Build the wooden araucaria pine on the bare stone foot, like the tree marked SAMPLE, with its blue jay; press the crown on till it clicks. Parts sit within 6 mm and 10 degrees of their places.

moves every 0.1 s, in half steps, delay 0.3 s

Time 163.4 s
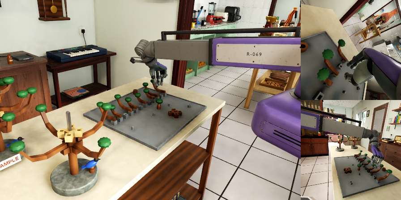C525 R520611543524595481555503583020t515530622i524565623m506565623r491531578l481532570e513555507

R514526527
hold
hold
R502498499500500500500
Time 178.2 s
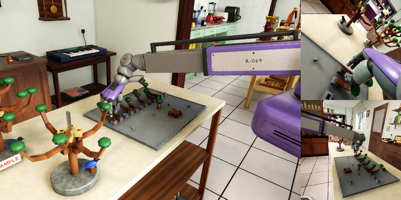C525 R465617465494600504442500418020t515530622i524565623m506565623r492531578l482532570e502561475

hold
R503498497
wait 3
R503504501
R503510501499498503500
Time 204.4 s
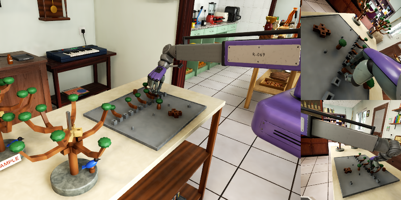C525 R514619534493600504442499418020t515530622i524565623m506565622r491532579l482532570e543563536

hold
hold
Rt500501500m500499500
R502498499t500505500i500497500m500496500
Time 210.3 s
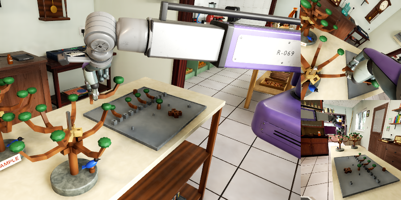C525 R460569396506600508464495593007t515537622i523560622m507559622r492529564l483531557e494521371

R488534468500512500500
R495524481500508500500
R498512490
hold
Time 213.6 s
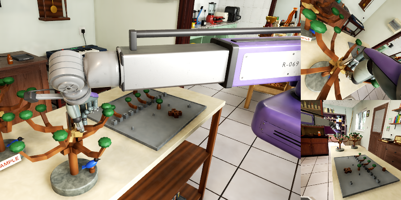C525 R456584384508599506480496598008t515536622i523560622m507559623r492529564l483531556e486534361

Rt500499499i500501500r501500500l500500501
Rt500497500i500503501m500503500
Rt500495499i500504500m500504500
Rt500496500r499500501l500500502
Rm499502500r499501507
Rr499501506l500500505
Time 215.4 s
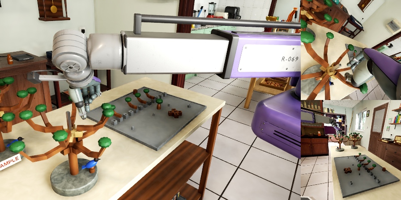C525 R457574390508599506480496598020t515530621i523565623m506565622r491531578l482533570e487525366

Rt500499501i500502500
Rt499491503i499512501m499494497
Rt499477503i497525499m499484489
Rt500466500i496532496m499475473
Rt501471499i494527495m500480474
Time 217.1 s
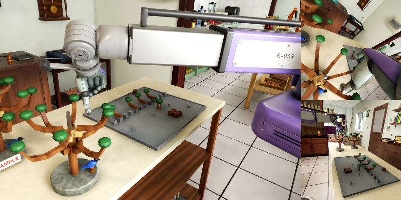C525 R458572403505600502480499598046t515503622i515592622m506536587r491531578l482532570e490522379

R524510643494496513500t500506500i499490500
R527520650494494513500t500505500i500495500
R530530653495494515500t500505500i500498500
R532540653496494517500t500506500i500498500
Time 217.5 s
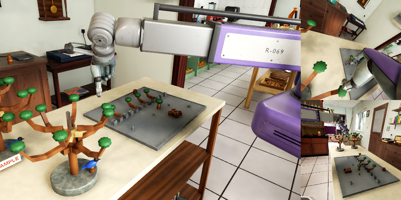C525 R461572428498600496478503598030t515513622i515579623m506536587r491531578l482532570e498522403

R534546652497494516500t500498500
R534550654499494515500t500501499i500492499m500500498r500499498l501500500
R535552656499494515500t500497500i500497500m500500499r500500499l500500501
R535554656497494516500t500503500
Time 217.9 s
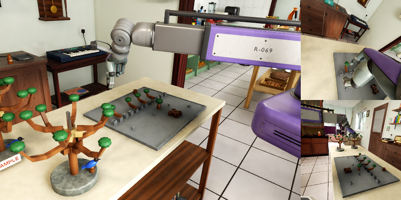C525 R467580461488599491473505596023t515518622i515575623m506536587r491531578l482532570e508528429

R534556654497494516500t500504500m500500501
R534558652497494516500t500505500
R535558649499494515500t500506499i500493499m500500499l501500500
R536558647499494515500t500501500i499500500m500501500
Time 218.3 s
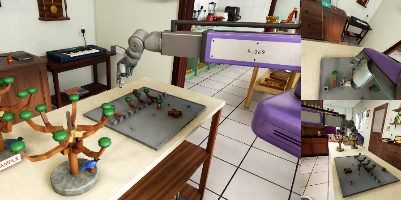C525 R473591491478597488468505595020t515520622i515573623m506536587r491532578l482532570e517538456

R535558645499494515500t500501500m500500501
R533558639499494515500m500500501
R532556631499494513500i500501500
R529552624499494513500
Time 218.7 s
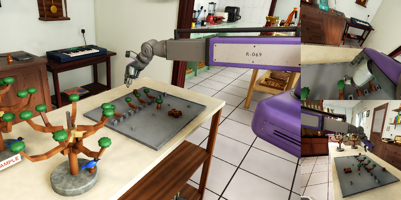C525 R478600515471595486464503593016t515523622i515571623m506537586r491532578l482532570e525549482

R527550612498494511500
R525546595500496511500
R521540573501498508500
R515530552500498506500
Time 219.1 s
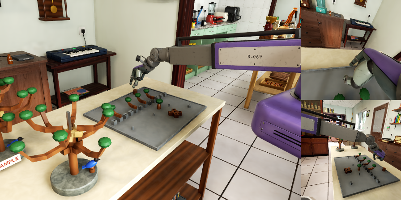C525 R483611539464592483460501592017t515523622i515572623m506536587r491532578l482532570e532560505

R509518529
R505508513
hold
hold
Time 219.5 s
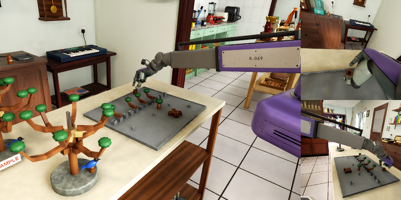C525 R485617550460590482458500591017t515523622i515572623m506536587r491532578l482532570e535567516

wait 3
R503498497
hold
R503496497
hold
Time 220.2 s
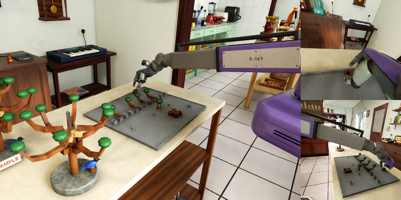C525 R485618550460590482458500591017t515523622i515572623m506536587r491532578l482532570e535568516

hold
R502498499
R502502499
R502508499
R502516499
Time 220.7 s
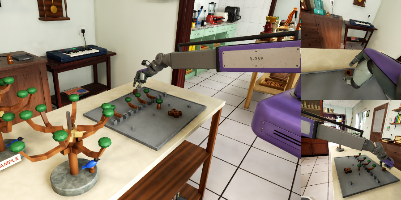C525 R485618550460590482458500591017t515523622i515572623m506536587r491532578l482532570e535568516

R502524499
R503524501
R503518501
R504510499
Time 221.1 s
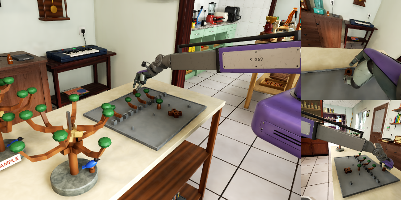C525 R485621550460590482458500591017t515523622i515572623m506536587r491532578l482532570e535570516

hold
hold
hold
Rt500504500i500496500
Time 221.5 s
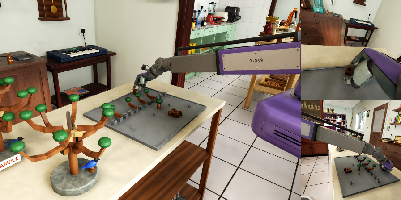C525 R485624550460590482458500591017t515523622i515572623m506536587r491532578l482532570e535573516

R502498499t500505500i500494500
Rt500505500i500494500
Rt500504500i501494499
Rt500504500i501495499
Rt500504500i500499500
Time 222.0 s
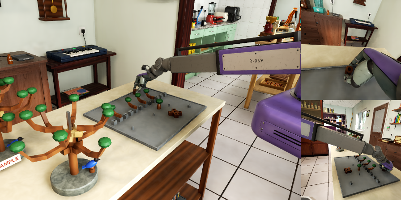C525 R485624550460590482458500591010t515527622i515567623m506536587r491532578l482532570e535573516

Rt500506498i500496499m500500499
Rt501512496i501489498m500498496r500499496l501500497
Rt502516494i503482496l502499496
Rm500498496r500499496
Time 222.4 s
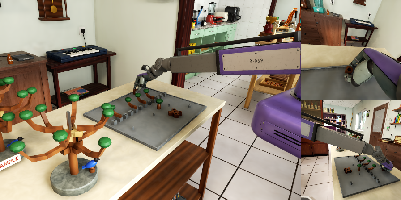C525 R485624550460590482458500591007t515529622i515566623m506536587r491532578l482532570e535573516

Rt502516494i503481495m500498496r500499496l502499496
Rt502518494m501498496r500499496l501499496
Rm501499496r500499496l501499496
Rm500499496r500499496l501499496
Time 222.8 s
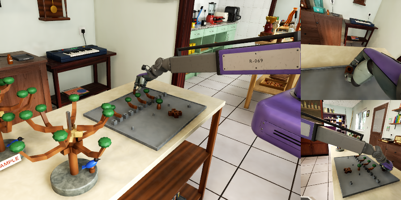C525 R485624550460590482458500591004t515530621i516563622m506534582r492530574l483531566e535573516

Rm500499496r500499496l501500497
Rt503518494m500499496r500499496
R502494499m500499496r500499496l500501498
R501488497
R497470480500498500500m500500497r500500496l500501498
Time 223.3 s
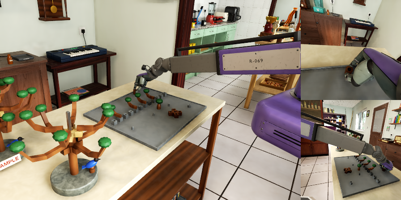C525 R485624550460590482458500591002t515530622i516563622m507532576r492529569l484530559e535573516

R491456459500496500500
R484446435500494500500
R481442422498494501500m500500497r500500497
R477444410500492500500
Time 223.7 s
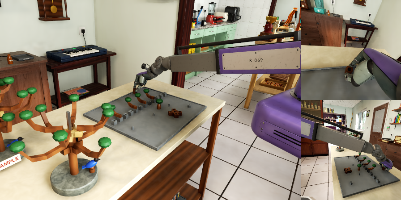C525 R484620547461590481457500590002t515530622i516563622m507532573r492529566l483531557e534569513

R477444404500490500500
R474444397500490500500
R474444392498490501500
R477446387498490501500
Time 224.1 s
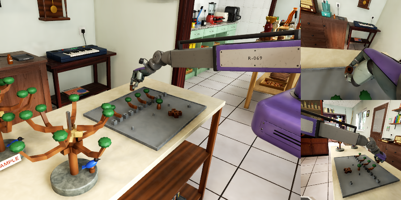C525 R480609530462590480453500588002t515530622i516563622m507532570r492528564l483531556e532560500

R478446384498488501500
R478448380498488501500
R477448383498488501500
R478448380500488500500
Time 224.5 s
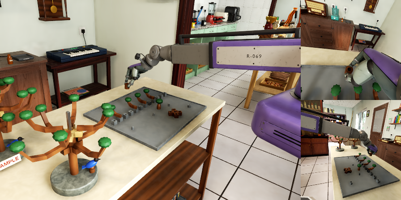C525 R475598506463590477446500584002t515530622i516563622m507532570r492528564l483531556e530551482

R480450379500488500500
R479450377498488501500
R479450377498488501500
R479450377498488501500
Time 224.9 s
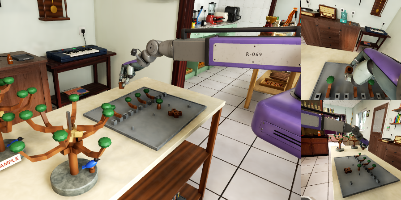C525 R471588483465590474440500580002t515530622i516563622m507532570r492528564l483531556e528542464

R479450377498488501500
R478452378497488499500
R478452378497488499500
R478452378498488501500
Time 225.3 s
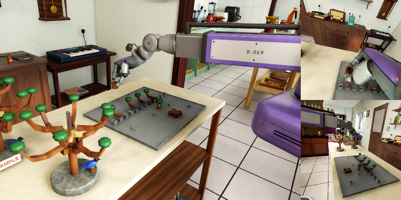C525 R467580462467590472435500576002t515530622i516563622m507532570r492528564l483531556e527535446

R479454377498488501500
R478456380498488501500
R477458383498488501500
R475458383498488501500t504518493
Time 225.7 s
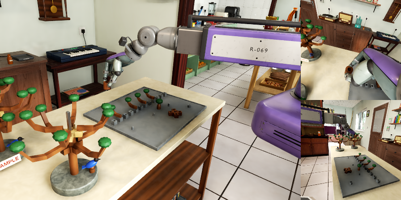C525 R462571435470590469429501571002t515530622i516563622m507532570r492528564l483531556e524527429

R476462385500488500500
R473468388500488500500
R471474394498490501500
R469480401498490501500
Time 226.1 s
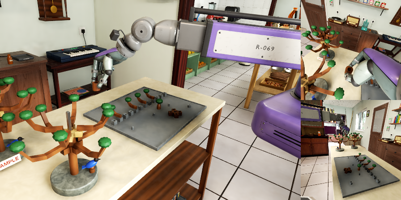C525 R457563412473590467424501565002t516530622i516563622m507532570r492528564l483531556e520521412

R472488408498492501500
R473498416498492501500
R475508428498494501500
R482518447500494500500
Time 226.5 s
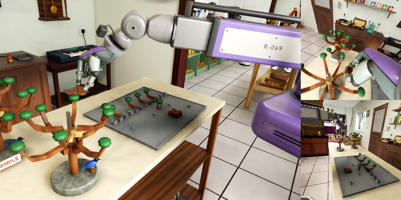C525 R452560395474590466421501561002t517530621i516563622m507532570r492528564l483531556e514518398

R488522464
R496516482
hold
hold
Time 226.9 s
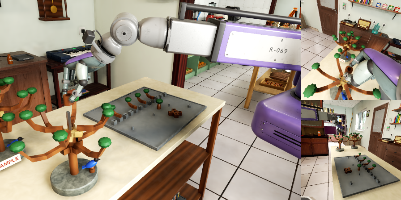C525 R448564383476590465419501558002t517530621i516563622m507532570r492528564l483531556e510520390

Rt502518494
hold
hold
hold
R501498504
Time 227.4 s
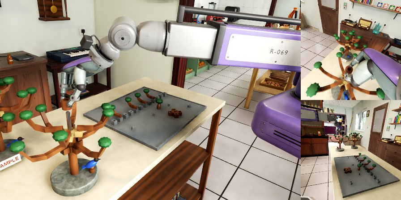C525 R448564383476590465419501558002t517530622i516563622m507532570r492528564l483531556e510521389

hold
hold
hold
hold
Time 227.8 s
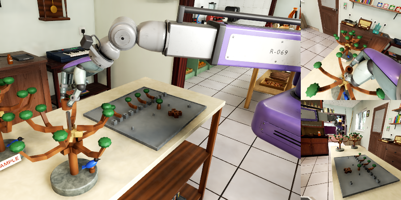C525 R448564383476590465419501558002t516530622i516563622m507532570r492528564l483531556e510521389

R504502500503498501500
R506506500505498502500
R506510500
R504510499t501518494
R503510501
R501508502
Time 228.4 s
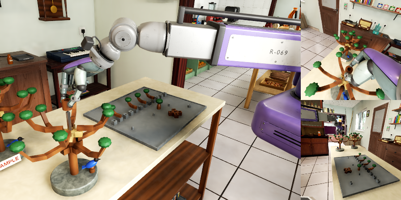C525 R448565383475591466418499558002t516530622i516563622m507532570r492528564l483531556e511523389

R501508502
R503508501
R503504501
hold
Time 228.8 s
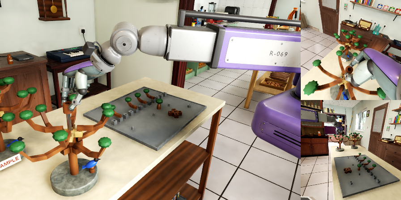C525 R448567383475591466418499558002t515530622i516563622m507532570r492528564l483531556e511524389

hold
hold
R503504501
R503514501
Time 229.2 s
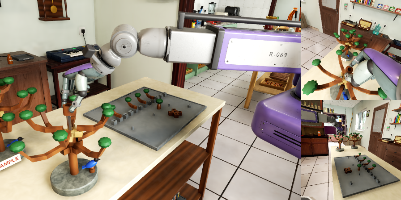C525 R448568383475591466418499558002t515530622i516563622m507532570r492528564l483531556e511525389

R502532499501500497500
R500546500
R500550500503500497500
R503544501
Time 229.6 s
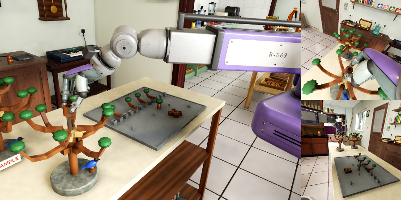C525 R448570383475591466418499558002t515530622i516563622m507532570r492528564l483531556e511527389

R503528501
R503514501t502513496i502486497
R503504501t501505499i501495499r500500499
Rt500499500i500501500r500500499
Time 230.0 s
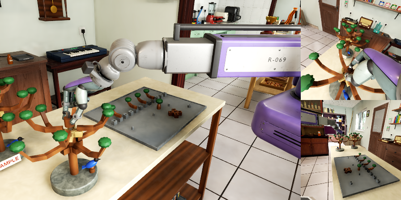C525 R448580383477592468418500558002t515531622i516564622m507532570r492528564l483531556e510534388

Rr499500500
Ri500501500r499500500
Rt500499500i500501500r500500499
Rt500497499i500503500r500500499
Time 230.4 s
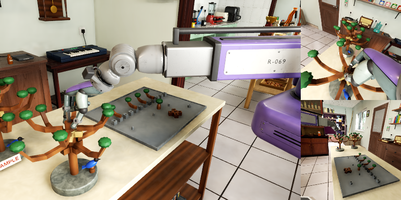C525 R448581383477592468418500558005t516529622i516565623m507532570r492528564l483531556e510535388

Rt500493499i499507500m500500504r500500503l500499504
Rt499494500i499507500m500501507r500501507l499500505
Rt500496500m500500509r500501505l499501510
Ri500502500m499503510r499503506l500501508
